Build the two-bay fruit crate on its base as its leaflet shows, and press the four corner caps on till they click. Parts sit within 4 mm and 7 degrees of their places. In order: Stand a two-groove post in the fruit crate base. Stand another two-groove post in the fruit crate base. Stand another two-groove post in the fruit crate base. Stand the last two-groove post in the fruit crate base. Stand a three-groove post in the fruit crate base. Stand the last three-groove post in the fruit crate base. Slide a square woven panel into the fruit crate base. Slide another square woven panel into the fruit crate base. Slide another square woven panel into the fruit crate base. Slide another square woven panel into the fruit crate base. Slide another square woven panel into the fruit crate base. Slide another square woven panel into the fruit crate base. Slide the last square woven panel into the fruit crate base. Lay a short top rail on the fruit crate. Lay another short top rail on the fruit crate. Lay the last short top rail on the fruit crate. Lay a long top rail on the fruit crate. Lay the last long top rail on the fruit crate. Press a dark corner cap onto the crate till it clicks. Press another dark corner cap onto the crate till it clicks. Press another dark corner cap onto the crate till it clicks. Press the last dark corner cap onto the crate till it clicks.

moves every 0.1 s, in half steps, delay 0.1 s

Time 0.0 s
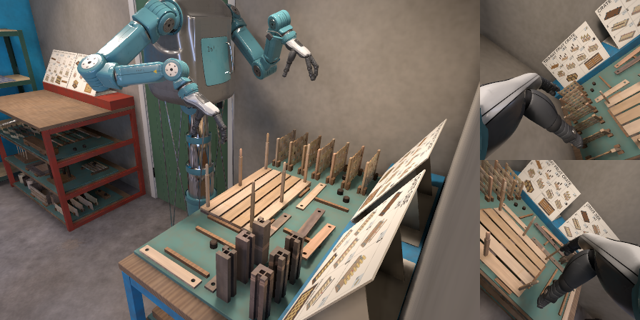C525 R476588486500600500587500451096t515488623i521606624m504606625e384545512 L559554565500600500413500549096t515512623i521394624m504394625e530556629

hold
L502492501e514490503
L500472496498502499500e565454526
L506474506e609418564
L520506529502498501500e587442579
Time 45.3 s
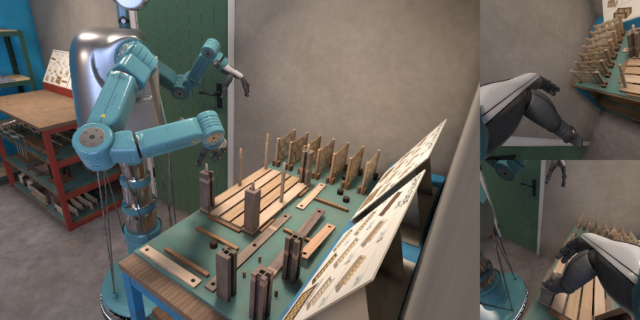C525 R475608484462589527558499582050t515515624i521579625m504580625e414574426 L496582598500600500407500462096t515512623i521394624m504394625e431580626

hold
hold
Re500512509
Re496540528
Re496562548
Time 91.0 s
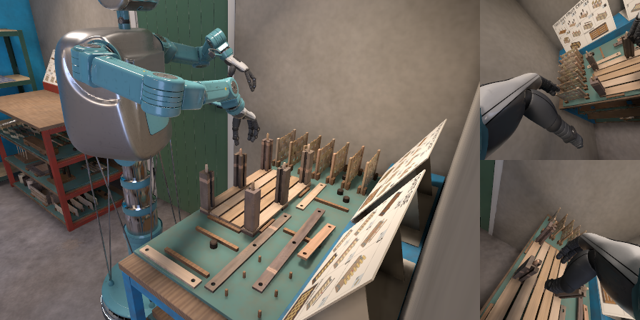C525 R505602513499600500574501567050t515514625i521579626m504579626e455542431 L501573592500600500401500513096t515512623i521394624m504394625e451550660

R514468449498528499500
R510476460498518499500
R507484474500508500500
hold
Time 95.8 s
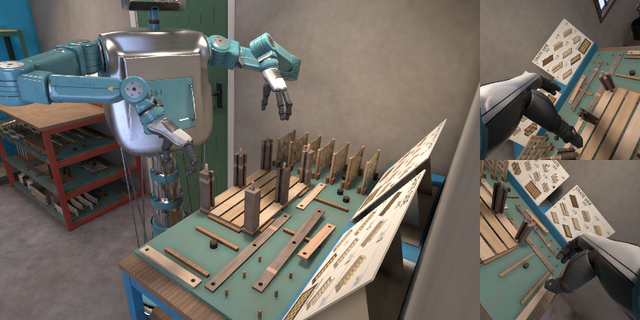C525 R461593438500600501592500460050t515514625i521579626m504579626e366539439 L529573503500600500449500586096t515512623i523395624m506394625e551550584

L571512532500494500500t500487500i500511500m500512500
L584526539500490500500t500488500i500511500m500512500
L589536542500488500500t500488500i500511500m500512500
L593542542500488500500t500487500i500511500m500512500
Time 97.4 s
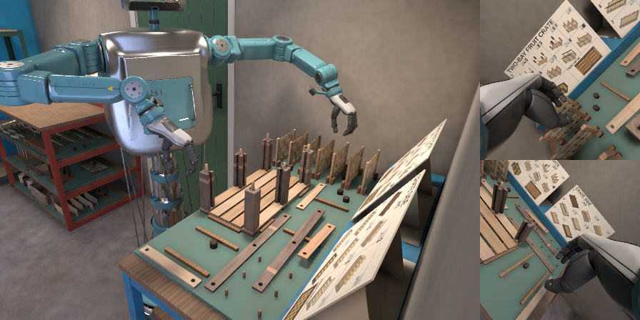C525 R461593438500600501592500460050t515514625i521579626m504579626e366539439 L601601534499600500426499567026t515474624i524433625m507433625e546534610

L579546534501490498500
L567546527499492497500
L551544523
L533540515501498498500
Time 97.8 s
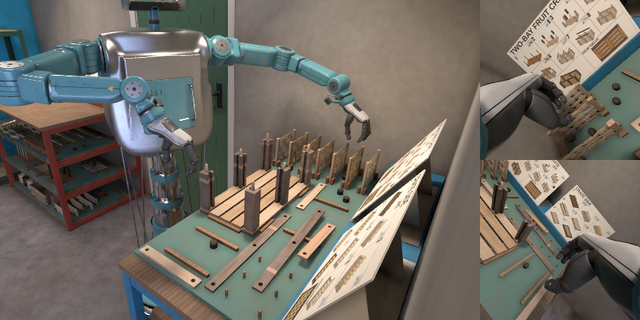C525 R461593438500600501592500460050t515514625i521579626m504579626e366539439 L618611542500600500421500561026t515474625i524433625m507433625e547544604

L517532507
L506518501
L503506499
hold
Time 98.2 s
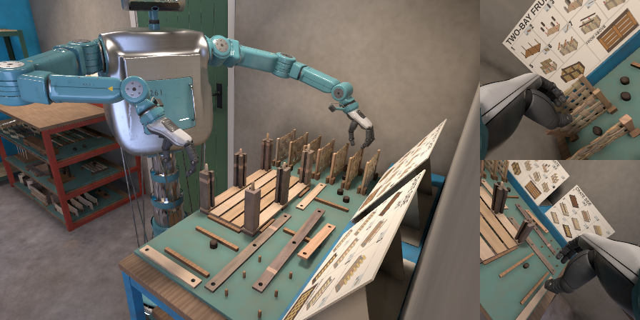C525 R461593438500600501592500460050t515514625i521579626m504579626e366539439 L622617544500600500420500561026t515474625i524433625m507433625e548549600

hold
hold
L502512501
L504526502498498499500
L502536501
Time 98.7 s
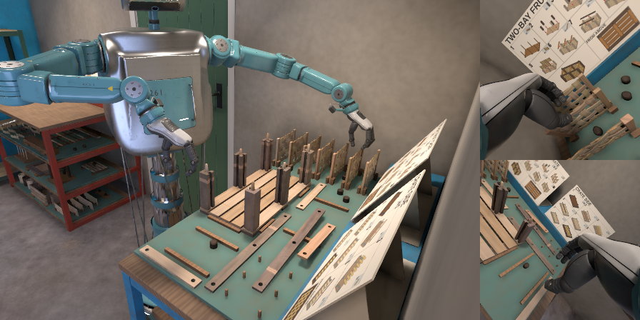C525 R461593438500600501592500460050t515514625i521579626m504579626e366539439 L623619544501600501420500560026t515474625i524433625m507433625e548550599

L502538501t500497500i500501501m500503500
L500534500t500495500i500503501m500505500
L500528500i500505500e501508489
L500518500t500496499i500502499m500502499e502504492
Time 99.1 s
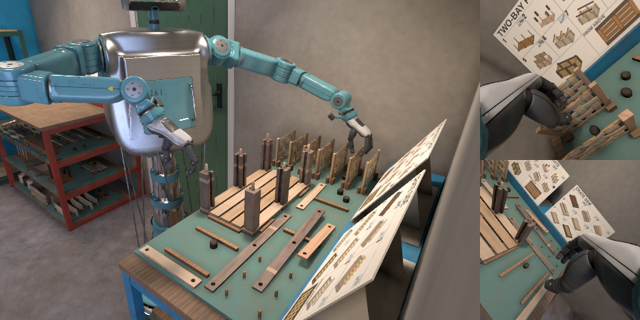C525 R461593438500600501592500460050t515514625i521579626m504579626e366539439 L623626544501600500420501560020t515471625i524435626m507436625e547554597

L500510500t500499500i500502500m500501500
Lt500497499i500502500m500502500
Lt500493498i499505499m500504499
Lt499499500i500502500m500502500
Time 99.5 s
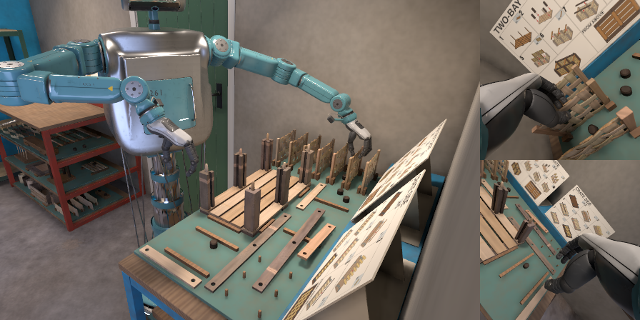C525 R461593438500600501592500460050t515514625i521579626m504579626e366539439 L623628544501600500420501560014t516468624i524438625m507438625e548555596

Lt499499501i500504500m500504500
Lt500500502
Lt500497500i500505500m500504500
Lt500495500i500505500m500504500
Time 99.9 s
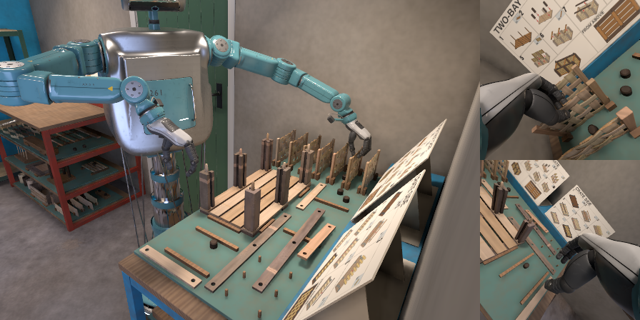C525 R461593438500600501592500460050t515514625i521579626m504579626e366539439 L623628544501600500420501560008t515465625i524443625m507443625e548555596

Lt500494500i500505500m500504500
Lt500501500m500505500
Lt500496498i499502499m500501499
L500502500t501490496i499503498m499502498
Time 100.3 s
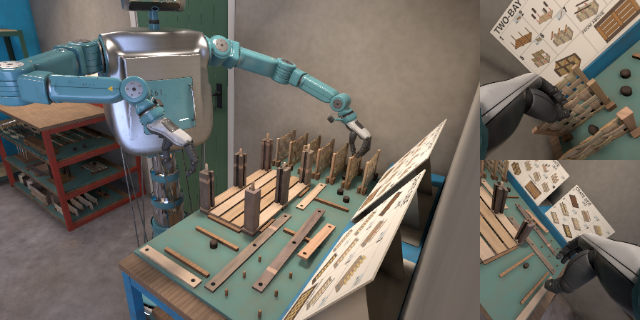C525 R461593438500600501592500460050t515514625i521579626m504579626e366539439 L623628544501600500420501560003t515465625i524446626m507446626e548555596

Lt502484495i499504498m499503498
L500498500i499506498m499505498
L500480500t501488496
L500458500m500506497
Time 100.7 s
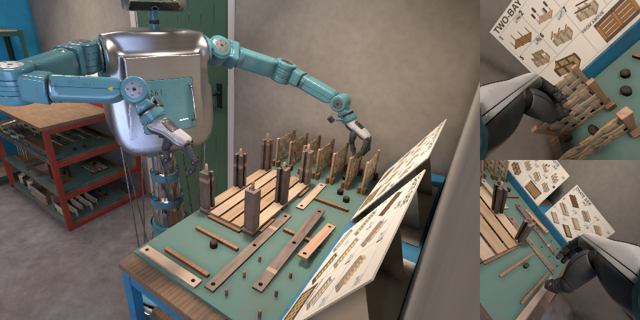C525 R461593438500600501592500460050t515514625i521579626m504579626e366539439 L623628544501600500420501560001t515461624i524446626m506445625e548555596

L496434498500502500500i498507497
L489418492500506500500
L473414478500516500500
L456420464499526502500
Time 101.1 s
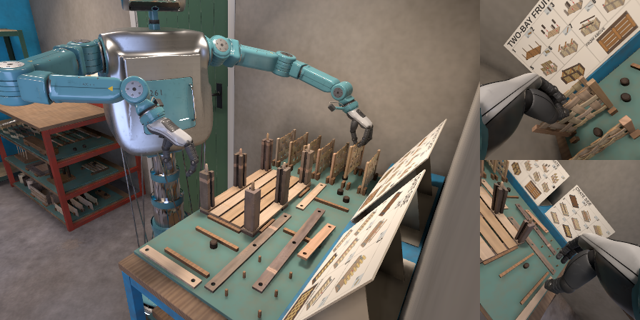C525 R461593438500600501592500460050t515514625i521579626m504579626e366539439 L622616543501600500421501561001t515462624i524446625m507446625e548548601

L443432455499534502500
L436444451497538501500
L430458448497540501500
L428464447499540502500
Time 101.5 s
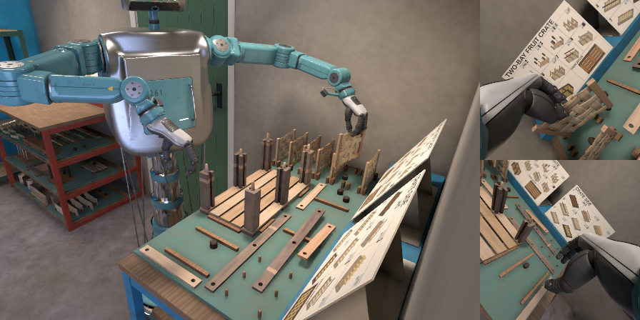C525 R461593438500600501592500460050t515514625i521579626m504579626e366539439 L611602535501600499436501577001t515462624i524446625m507446625e547540605

L428466447500540500500
L427466451497540501500
L422468455497538501500
L420468459499538502500
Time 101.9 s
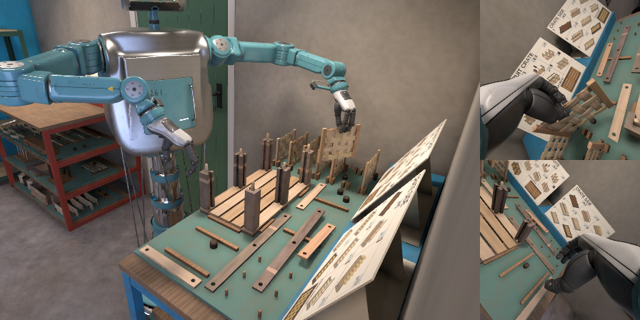C525 R461593438500600501592500460050t515514625i521579626m504579626e366539439 L594593523501600498464502593001t515462624i524446625m507446625e547538606

L418470462499538502500
L415472467499540502500
L414474474497540501500
L412474477497538501500
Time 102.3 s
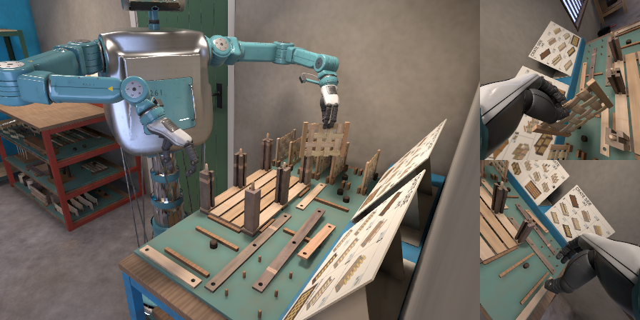C525 R461593438500600501592500460050t515514625i521579626m504579626e366539439 L579588517500600498487502599001t515462624i524446625m507446625e547537606

L410474481499538502500
L411474483499538502500
L410476485500540500500
L410478485500540500500
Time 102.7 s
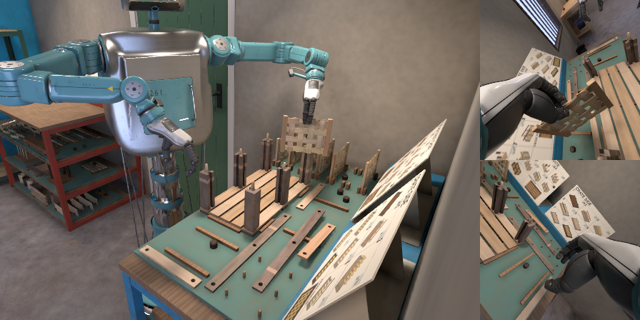C525 R461593438500600501592500460050t515514625i521579626m504579626e366539439 L558582513499600497518503598001t515462624i524446625m507446625e547537606

L410478485499538502500
L410478485499538502500
L410480485499538502500e510520469
L411484483497534501500
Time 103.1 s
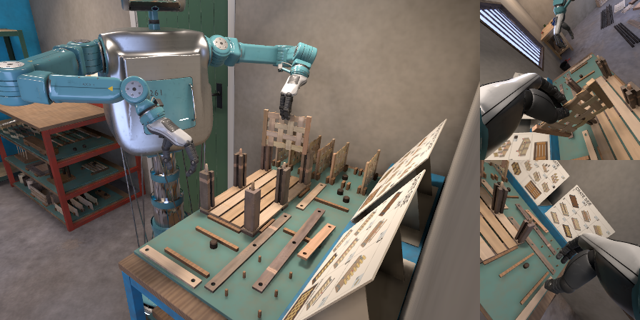C525 R461593438500600501592500460050t515514625i521579626m504579626e366539439 L539578510498600496545504589001t515462624i524446625m507446625e548540603

L419492485499526502500
L433502489500518500500
L455512491
L472520496499504502500
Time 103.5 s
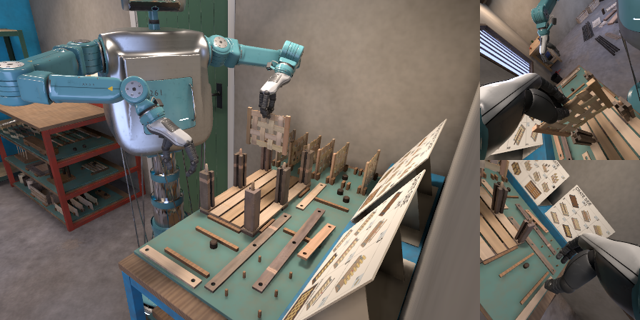C525 R461593438500600501592500460050t515514625i521579626m504579626e366539439 L524577507498600496559504581001t515462624i524446625m507446625e550545596

L488516498
L496506500
hold
hold
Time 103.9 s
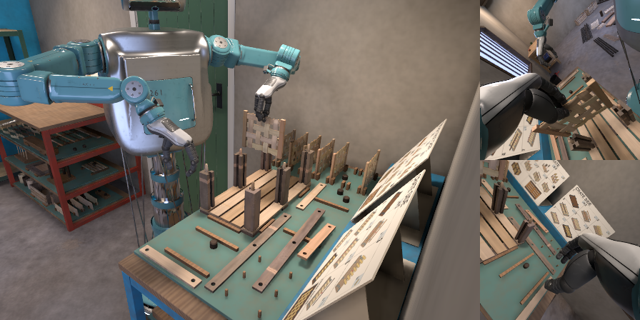C525 R461593438500600501592500460050t515514625i521579626m504579626e366539439 L521579507497600496560505580001t515462624i524446625m507446625e550546595

hold
L500506504502496496500
L501512507503492495500
L501522507i499505498m499506497
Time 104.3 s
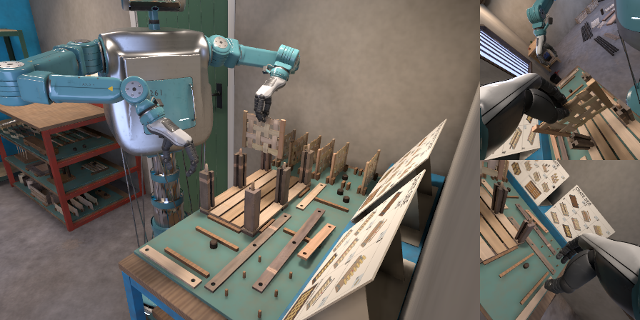C525 R461593438500600501592500460050t515514625i521579626m504579626e366539439 L521580507498600496559504581001t515462624i524446625m507446625e550546596

L501530503501498498500
L500532500
L500524500
L500514500
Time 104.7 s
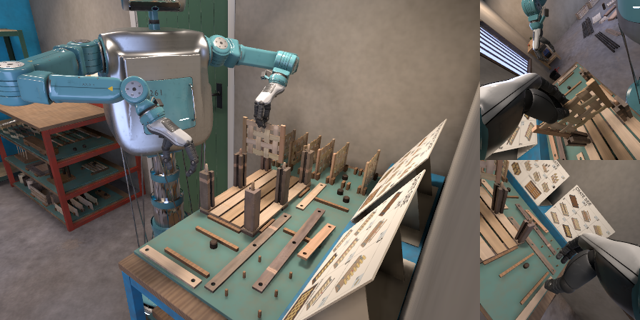C525 R461593438500600501592500460050t515514625i521579626m504579626e366539439 L521586508500600497557502582001t515462624i524446625m506446625e549546597

L500504500
hold
hold
L500500500502502501500
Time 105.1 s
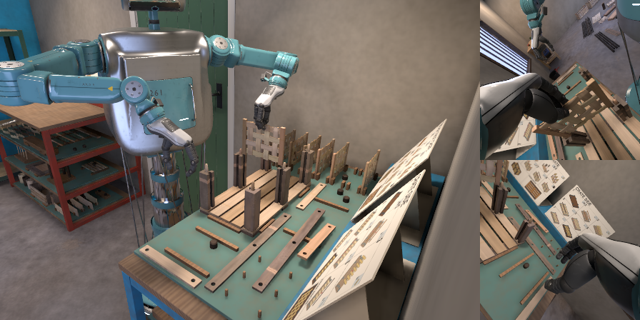C525 R461593438500600501592500460050t515514625i521579626m504579626e366539439 L521587508500600497557502582001t515462624i524446625m506446625e549546597

L498500499502504501500
L498502499
L500506500
L500508500
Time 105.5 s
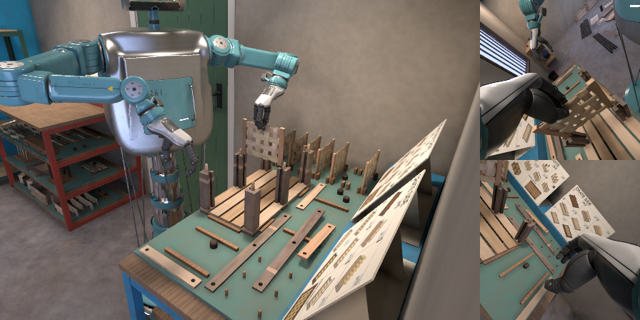C525 R461593438500600501592500460050t515514625i521579626m504579626e366539439 L521587508499600498559502581001t515462624i524446625m506446625e549547596

L500510500
L500512500
L500514500
hold
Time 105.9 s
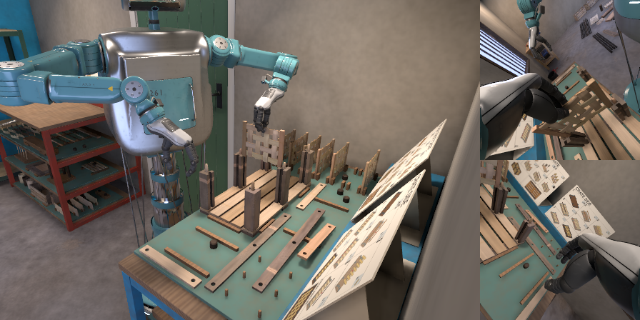C525 R461593438500600501592500460050t515514625i521579626m504579626e366539439 L521589508499600498559502581001t515462624i524446625m506446625e549548597

hold
hold
L500516500
L500536500
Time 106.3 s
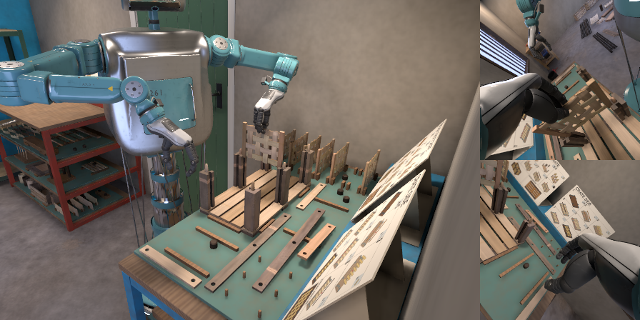C525 R461593438500600501592500460050t515514625i521579626m504579626e366539439 L521590508499600498559502581001t515462624i524446625m506446625e549548597

L500560500
L500574500
L499584502
L502584501
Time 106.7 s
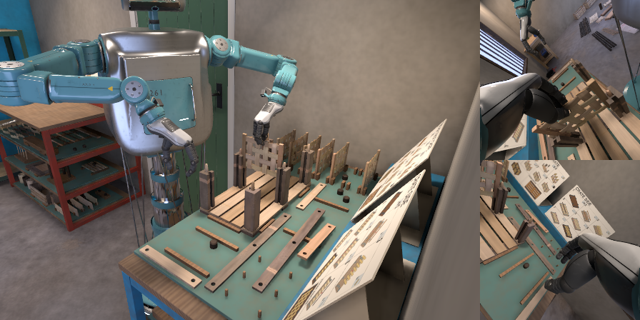C525 R461593438500600501592500460050t515514625i521579626m504579626e366539439 L521601508499600498559502581001t515462624i524446625m506446625e548551597

L500578500
L500566500
L499550502
L500534500
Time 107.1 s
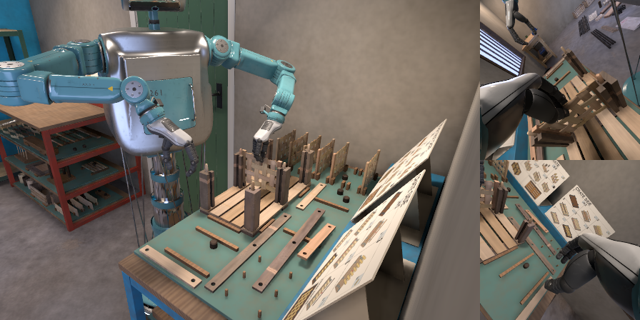C525 R461593438500600501592500460050t515514625i521579626m504579626e366539439 L521618508499600498559502581001t515462624i524446625m506446625e547557596

L500522500
L500514500
hold
hold
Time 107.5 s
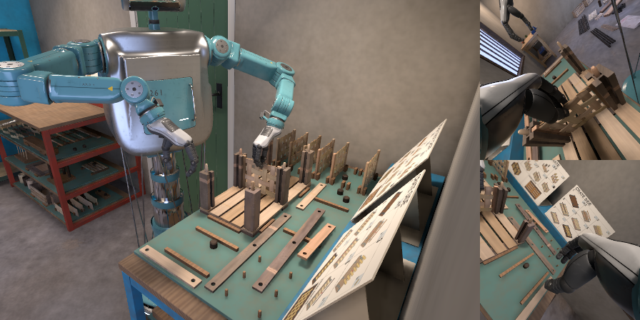C525 R461593438500600501592500460050t515514625i521579626m504579626e366539439 L521623508499600498559502581001t515462624i524446625m506446625e546560596

hold
Lt501494498i499503499m500503498
Lt501500500i500501500m500501500
Lt500501500i500499500m500499500
Lt500501500i500498500m500498500
Lt500502500i500497500m500497500
Lt500502500i500497500m500497500
Lt500504500i500495500m500495500
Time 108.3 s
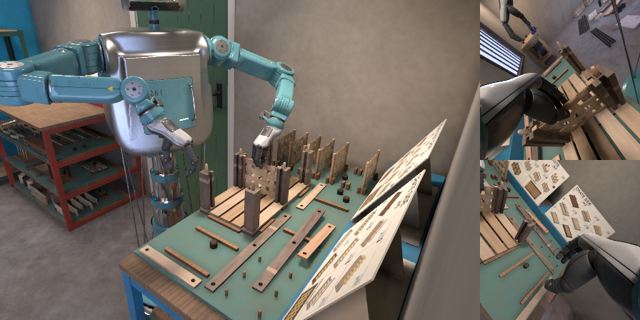C525 R461593438500600501592500460050t515514625i521579626m504579626e366539439 L521623508499600498559502581007t515465624i524443625m507443625e546560596

hold
Li500497500
hold
L500490500t500505500i500495500m500495500
L500472500t500506500i500494500m500494500
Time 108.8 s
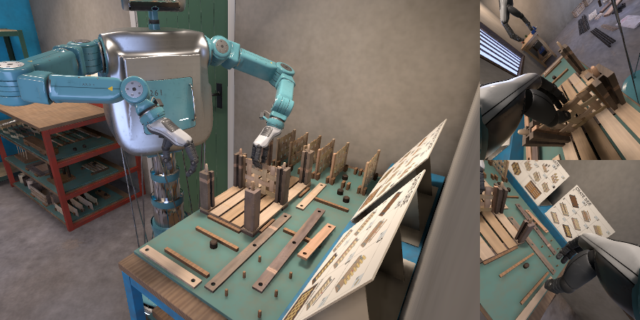C525 R461593438500600501592500460050t515514625i521579626m504579626e366539439 L521623508499600498559502581014t515468624i524439625m507438625e546560596

L500454500
L500442500
L500444500
L500454500
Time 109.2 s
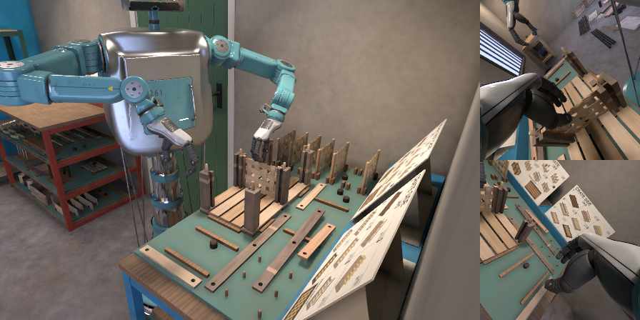C525 R461593438500600501592500460050t515514625i521579626m504579626e366539439 L521617508499600498559502581025t515473624i524433625m507433625e547556597

L500472500
L500488500
hold
hold
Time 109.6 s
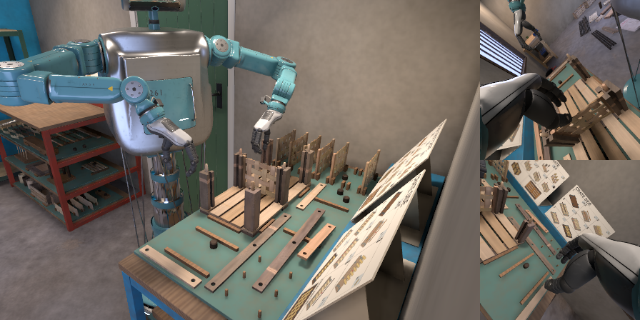C525 R461593438500600501592500460050t515514625i521579626m504579626e366539439 L521608508499600498559502581026t515474624i524433625m507433625e548554597

hold
Le497508501
Le491526504
L500500500e486538501
Le483546502
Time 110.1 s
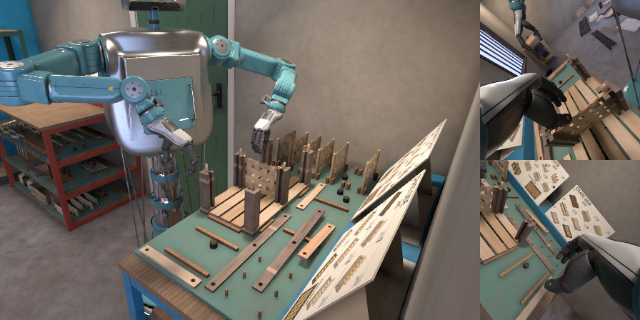C525 R461593438500600501592500460050t515514625i521579626m504579626e366539439 L521608508499600498559502581026t515474624i524433625m507433625e547556597

Le479550500
Le476554498
Le472558494
Le466562491
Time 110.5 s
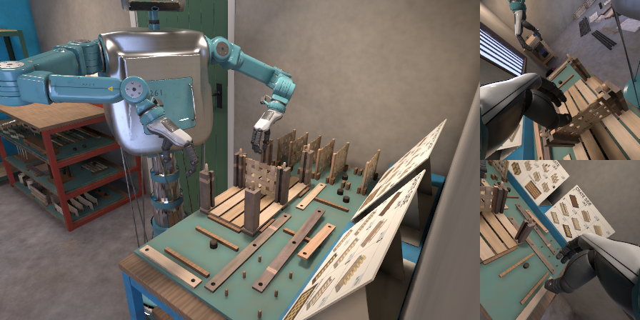C525 R461593438500600501592500460050t515514625i521579626m504579626e366539439 L521608508499600498559502581026t515474624i524433625m507433625e543566598

L502500501e474548490
Le487524495
hold
hold
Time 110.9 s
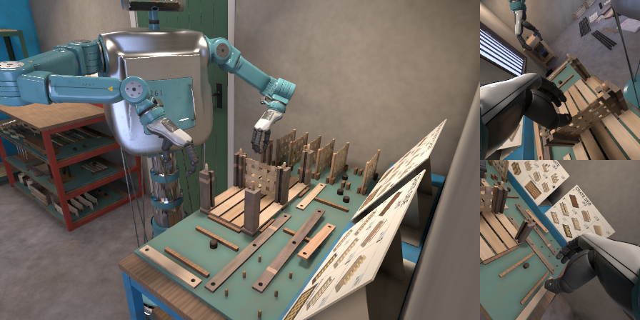C525 R461593438500600501592500460050t515514625i521579626m504579626e366539439 L521608508499600498559502581026t515474624i524433625m507433625e538575596

L512486502500498500500
L528474506501494498500
L555474512503486495500
L575484518502478492500
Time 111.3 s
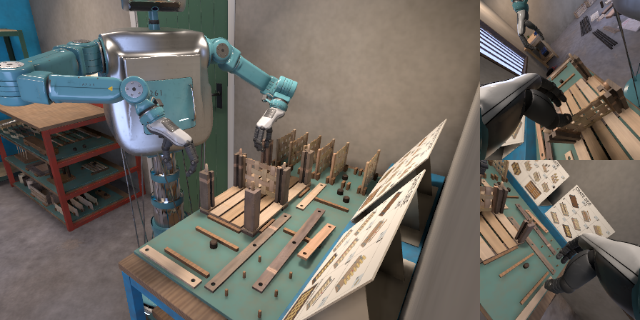C525 R461593438500600501592500460050t515514625i521579626m504579626e366539439 L523606508499600498558502582026t515474624i524433625m507433625e539573597

L587494520501470489500
L589500521503466486500
L587504520503464486500
L587506520503462486500
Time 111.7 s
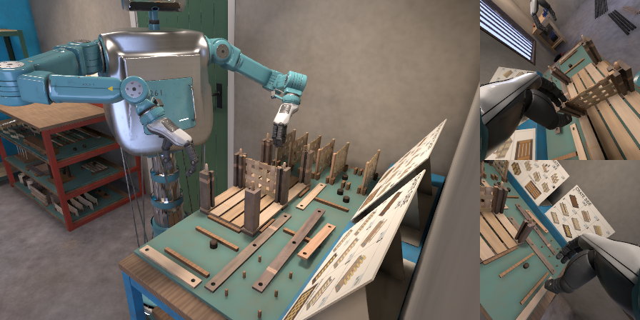C525 R461593438500600501592500460050t515514625i521579626m504579626e366539439 L541604512507600501540497592026t515474624i524433625m507433625e540567602

L587508520503462486500
L587508520504462484500
L587508520504462484500
L587506520502464483500e497502501
